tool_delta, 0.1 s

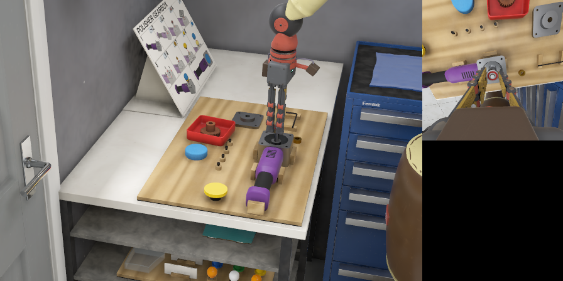R 194 825 1630, 0 100 0, 37 0 93, 30. Base. Camera 943, 1 48 88, 100 -2 0

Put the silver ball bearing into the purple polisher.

R500500501500500500488 B500500500
